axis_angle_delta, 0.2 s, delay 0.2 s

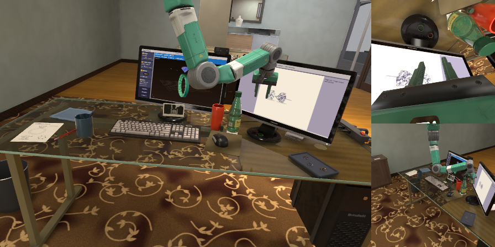R -441 -187 220, -9 -31 -95, 97 -26 0, 42. Base. Camera -103 968 528, 2 -92 -40, -100 -5 7

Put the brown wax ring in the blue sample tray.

position: 0.0 0.0 -2.5
base: 0.0 0.0 0.0
